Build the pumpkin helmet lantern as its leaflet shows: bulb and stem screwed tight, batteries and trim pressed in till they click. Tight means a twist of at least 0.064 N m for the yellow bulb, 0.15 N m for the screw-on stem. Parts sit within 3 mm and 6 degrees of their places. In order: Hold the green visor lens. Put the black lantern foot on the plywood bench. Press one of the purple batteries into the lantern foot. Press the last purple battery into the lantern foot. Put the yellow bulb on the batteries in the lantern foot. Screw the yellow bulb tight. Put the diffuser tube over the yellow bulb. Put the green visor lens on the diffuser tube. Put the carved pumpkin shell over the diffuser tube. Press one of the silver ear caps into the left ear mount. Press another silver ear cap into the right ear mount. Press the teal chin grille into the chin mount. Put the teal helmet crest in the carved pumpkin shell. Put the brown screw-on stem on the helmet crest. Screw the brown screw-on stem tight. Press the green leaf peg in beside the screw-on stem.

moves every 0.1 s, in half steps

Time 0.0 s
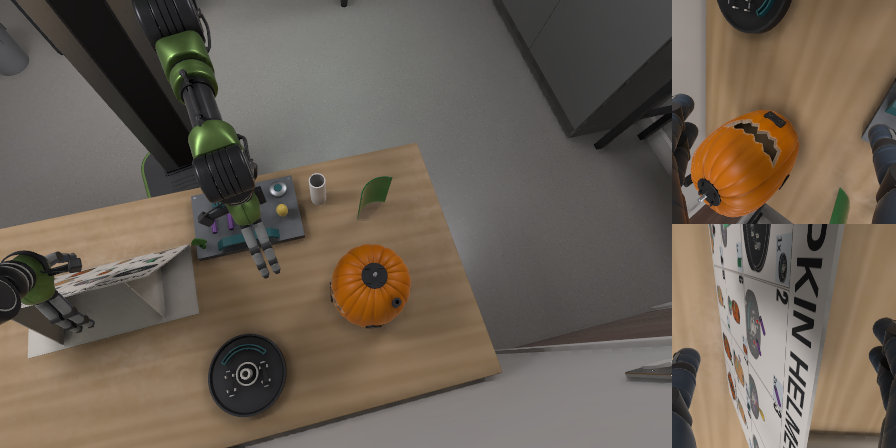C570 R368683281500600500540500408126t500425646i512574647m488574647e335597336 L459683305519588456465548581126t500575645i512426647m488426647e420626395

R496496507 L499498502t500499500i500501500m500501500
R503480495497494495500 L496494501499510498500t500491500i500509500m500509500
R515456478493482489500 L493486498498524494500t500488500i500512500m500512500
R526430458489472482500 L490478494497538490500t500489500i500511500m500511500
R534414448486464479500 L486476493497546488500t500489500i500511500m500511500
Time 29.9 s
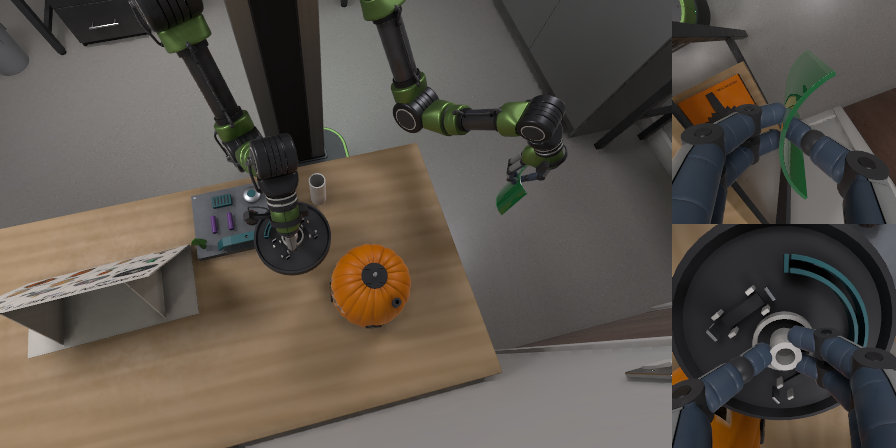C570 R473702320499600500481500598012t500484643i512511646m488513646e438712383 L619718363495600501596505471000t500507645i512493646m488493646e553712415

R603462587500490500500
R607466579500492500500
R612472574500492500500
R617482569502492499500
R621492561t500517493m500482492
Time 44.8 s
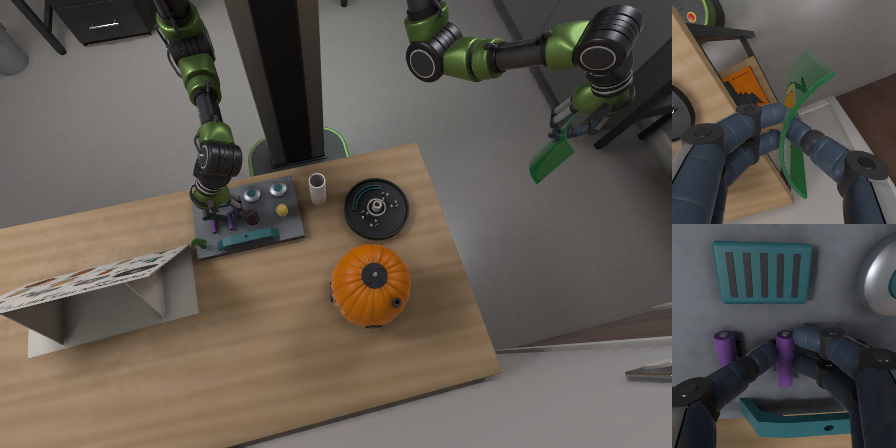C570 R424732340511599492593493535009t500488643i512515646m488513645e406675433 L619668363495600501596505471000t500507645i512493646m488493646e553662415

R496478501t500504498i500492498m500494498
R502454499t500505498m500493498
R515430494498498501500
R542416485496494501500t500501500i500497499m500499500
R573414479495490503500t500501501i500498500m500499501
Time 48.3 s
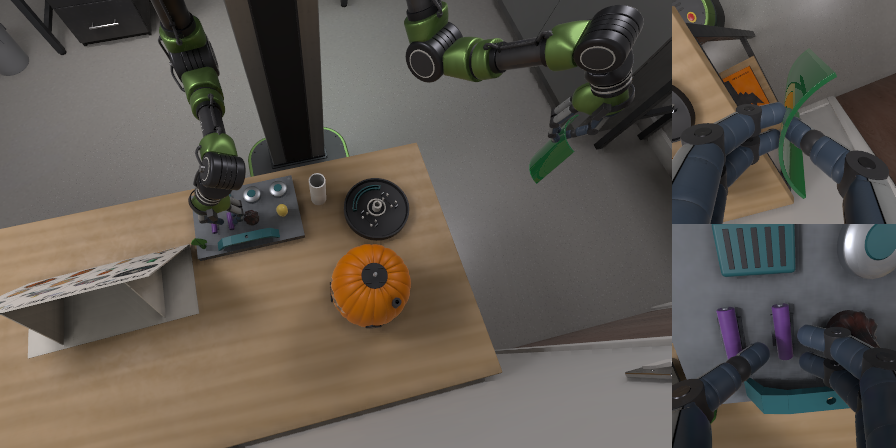C570 R425728336507600502596493528021t500480645i512519646m488519646e409676422 L619668363495600501596505471000t500507645i512493646m488493646e553662415

R499532502500498500500
R498524501
R498518501
R498512501
hold
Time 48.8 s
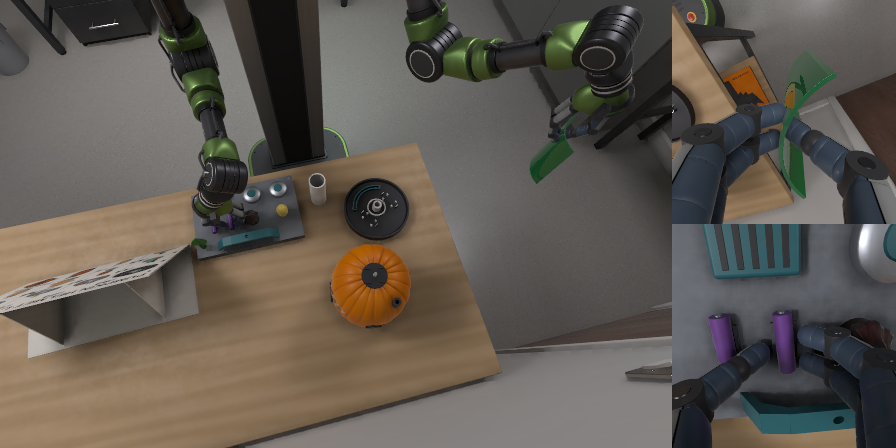C570 R425732336507600502596493528021t500481645i512519646m488519646e409676422 L619668363495600501596505471000t500507645i512493646m488493646e553662415

hold
hold
R499504502
R499506502
Rt500499501
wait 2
R499504502499500504500t500503501i500495500m500495500
R499502502496500509500
Rt500504500
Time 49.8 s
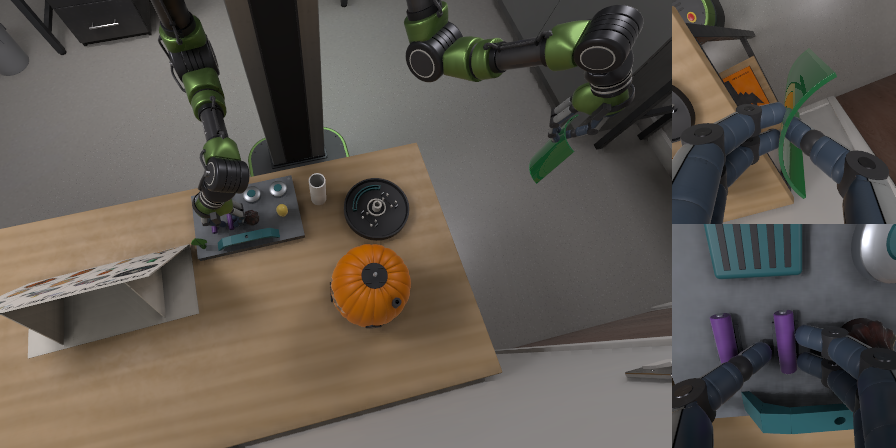C570 R425732336504600501596496528017t500482646i512516647m488516646e409676422 L619668363495600501596505471000t500507645i512493646m488493646e553662415

Rt500505500i500495500m500495500
Rt500506500i500495500m500495500
Ri500495500m500495500
Rt500500499i500494500m500499500
Rt500503499i500497499m500497499
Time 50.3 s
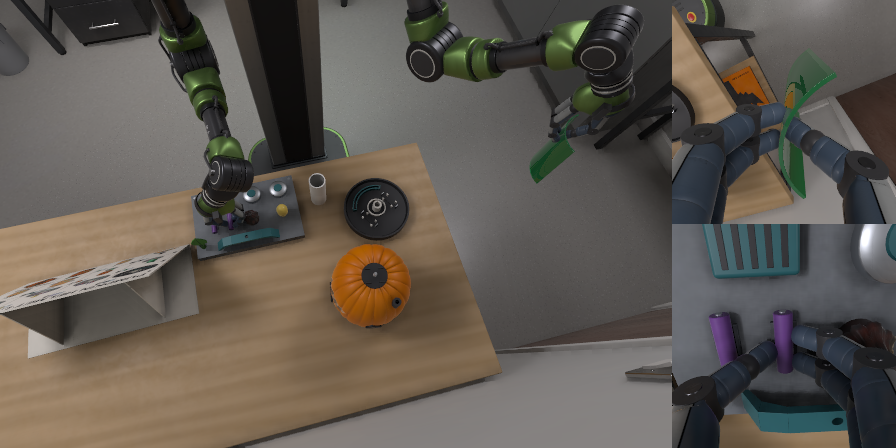C570 R425732336502600500596498528010t500486646i512514647m488513647e409676422 L619668364495600501596505471000t500507645i512493646m488493646e553662415

R496498501t500507497i500495498m500495498
R496492501
R496480501t500506498
R496470501i500494498m500494498
R499470502
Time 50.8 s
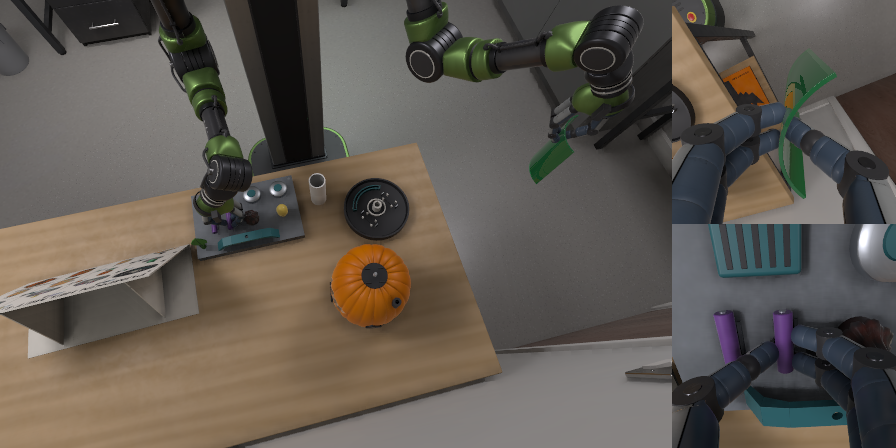C570 R425730336502600500596498528009t500487645i512514647m488513647e409676422 L619668363495600501596505471000t500507645i512493646m488493646e553662415

R499480502
hold
hold
hold
hold
R506472500500498500500
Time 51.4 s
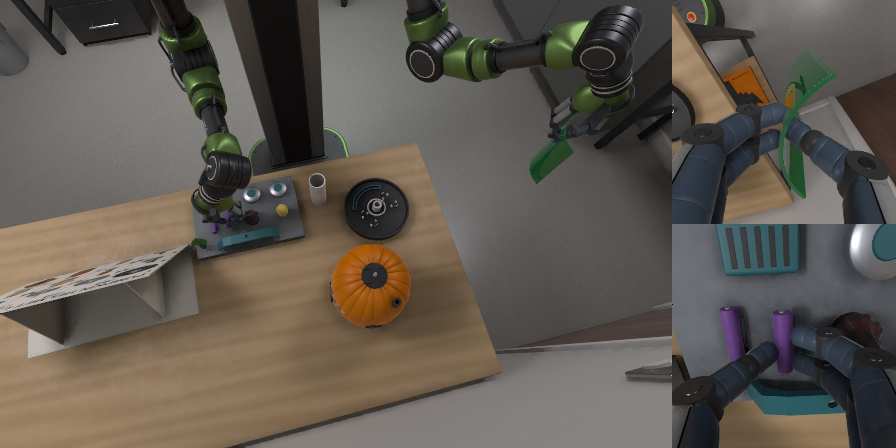C570 R425728336502600500596498528008t500487645i512513647m488512647e409676422 L619668363495600501596505471000t500507645i512493646m488493646e553662415

R518444497501494502500
R552424495499486502500
R587424492499476504500
R618442492501470502500
R637460493501468502500 Lt500492497i500506498m500507497
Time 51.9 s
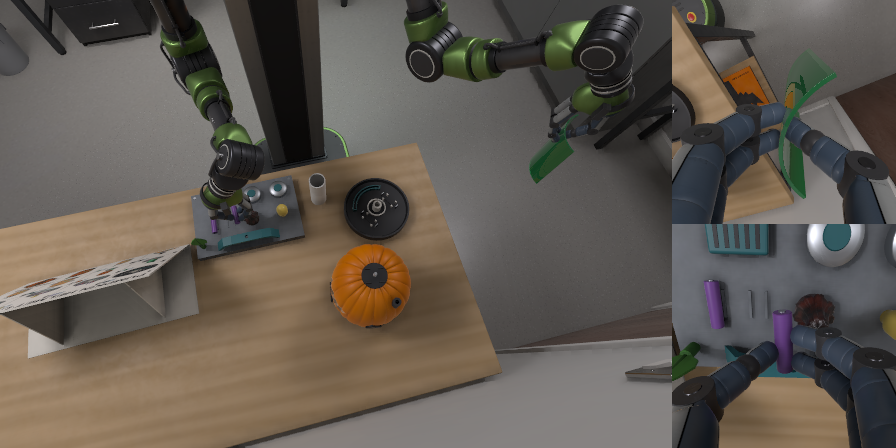C570 R435716335500600499593500538008t500487645i512513647m488512647e412675418 L619668363495600501596505471000t500507645i512493646m488493646e553662415

R646480499502468499500
R652492504502470499500
R653502510502472499500
R652506514499474498500
R652512518499476498500
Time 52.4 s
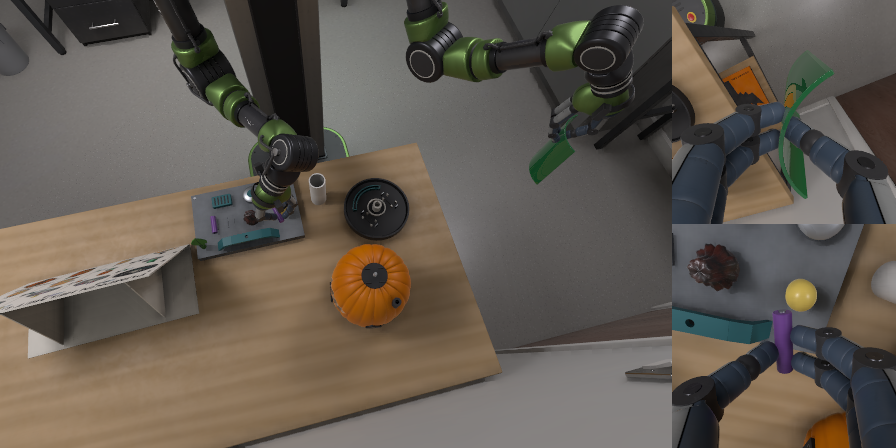C570 R464715336499600500584501555008t500487645i512513647m488512647e422674408 L619668363495600501596505471000t500507645i512493647m488493646e553662415

R651514523499478498500
R650514529501480498500
R649514533501482496500
R648512538501484496500
R647512540499486496500
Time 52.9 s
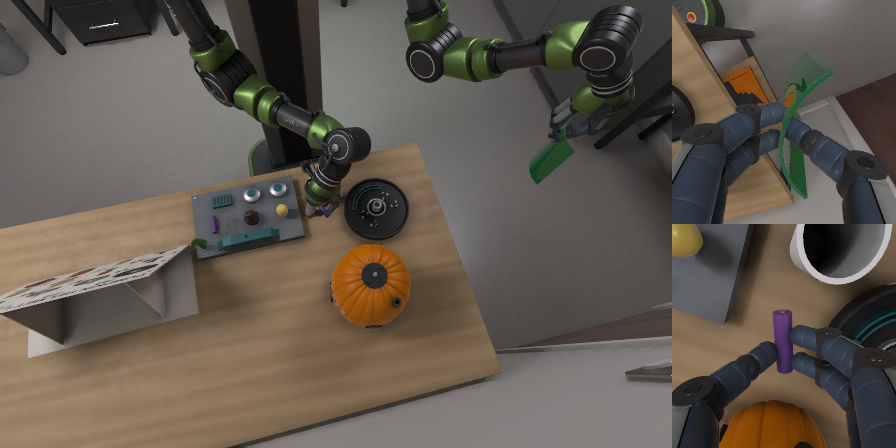C570 R492718340500600500576500565008t500487645i512513647m488512647e436670403 L619668363495600501596505471000t500507645i512493647m488493646e553662415

R646508545499486498500
R645506547499488498500
R645502547499488496500
R643502548497490497500
R633510544497492497500
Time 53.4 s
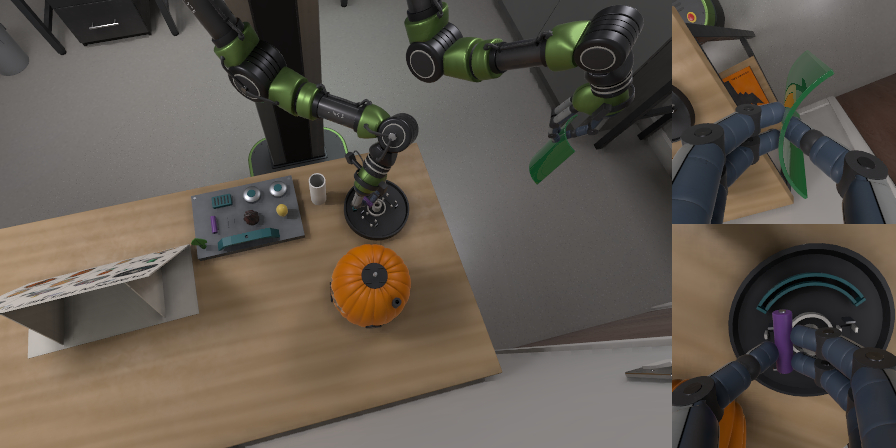C570 R520719349501600499570500571008t500487645i512513647m488512647e454661400 L619668363495600501596505471000t500507645i512493647m488493646e553662415

R617522536
R581538524498496499500
R543550516
R515542509
hold
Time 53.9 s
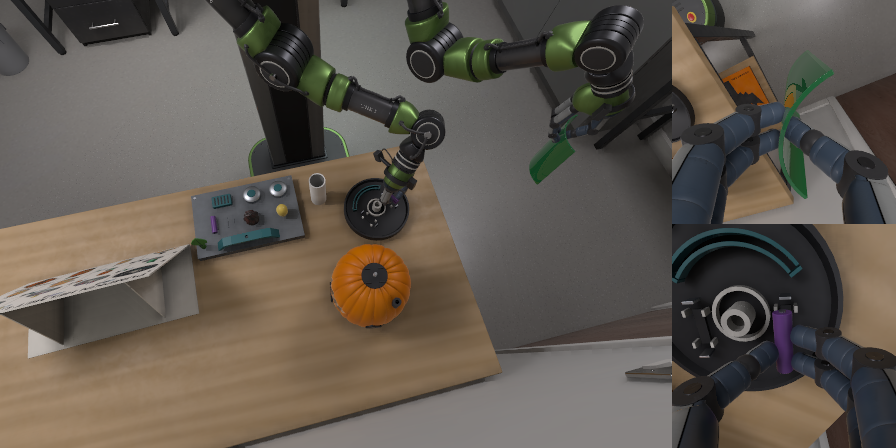C570 R536727353501600498568501573008t500487645i512513647m488512647e469651398 L619668363495600501596505471000t500507645i512493647m488493646e553662415

hold
hold
hold
hold
R499502502
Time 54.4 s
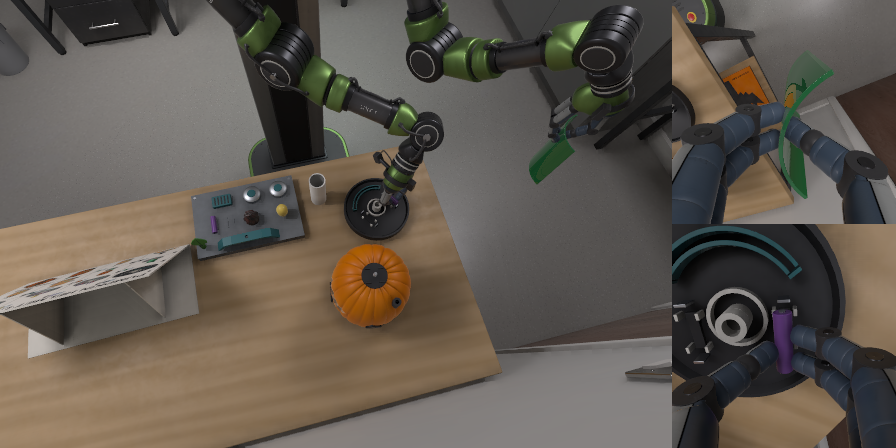C570 R536728353501600498568501573008t500487645i512513647m488512647e469650398 L619668363495600501596505471000t500507645i512493647m488493646e553662415

R499506502
R499510504
R499512502
R499512502
R499512502
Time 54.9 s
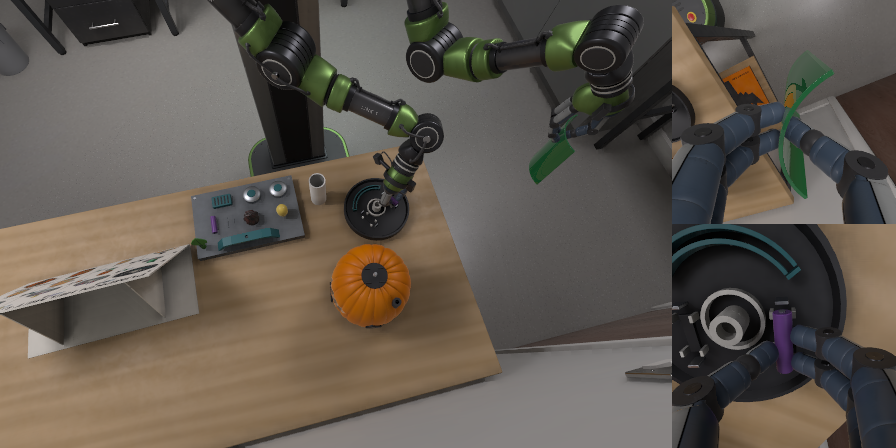C570 R536730354501600498568500573008t500487645i512513647m488512647e470649398 L619668363495600501596505471000t500507645i512493647m488493646e553662415

R497510503 Li500508497
hold
hold
hold
Rt500506498i500494498m500494498
R498500501t500507497i500493497m500493497
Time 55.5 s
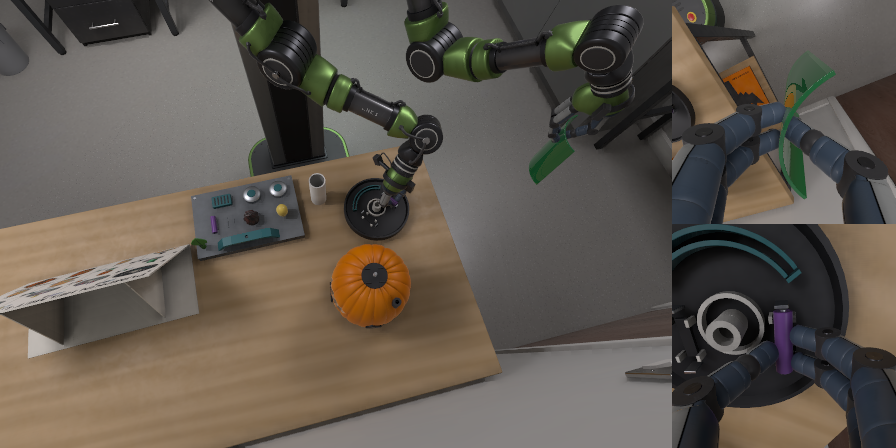C570 R536731354501600498568501573008t500487645i512513647m488512647e471649398 L619668363495600501596505471000t500507645i512493647m488493646e553662415

hold
Rt500509497i500492497m500492497
Rt500507498i500494498m500494498
Rt500502499i500498499m500498499
Rt500499500i500501500m500501500
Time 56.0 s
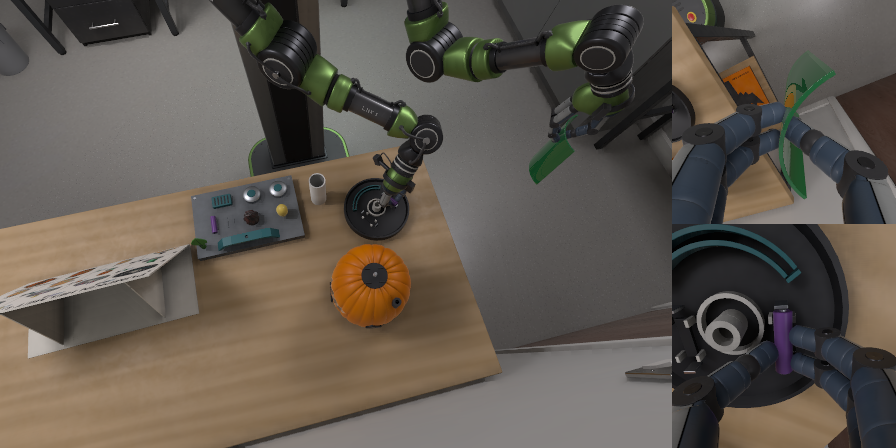C570 R536731354501600498568501573008t500487646i512513646m488512646e471649398 L619668363495600501596505471000t500507645i512493647m488493646e553662415

Rt500498500i500503500m500503500
Rt500497500i500504500m500504500
R498500501t500496500i500504500m500504500
hold
Rm500502500
hold
R496490501
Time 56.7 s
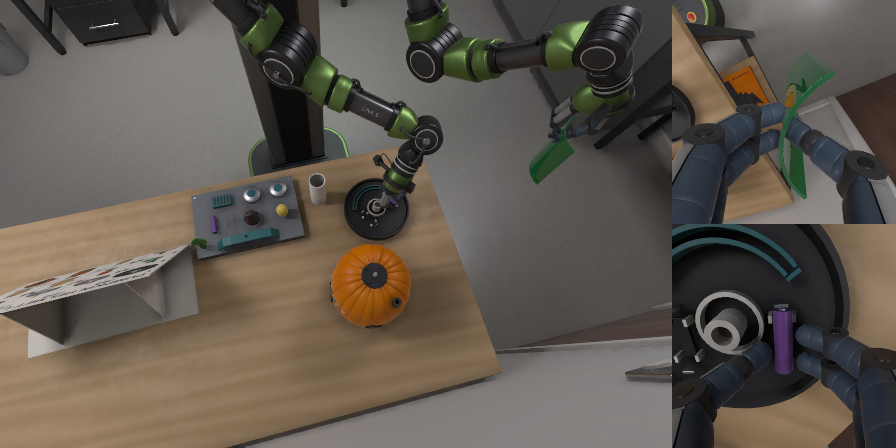C570 R536731354501600498568500573018t500482646i512518647m488517647e471649398 L619668363495600501596505471000t500507645i512493647m488493646e553662415

R497482503
R493478506502506501500
R490478511505510503500
R490484511
hold
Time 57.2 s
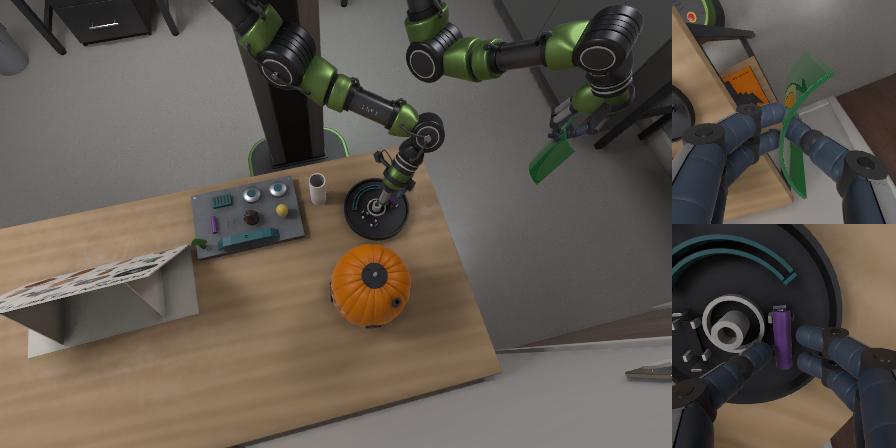C570 R536728355500600500571500571019t500482646i512518647m488517647e470649398 L619668363495600501596505471000t500507645i512493647m488493646e553662415

hold
hold
hold
Rt500505500i500495500m500495500
hold
Rt500505500i500495500
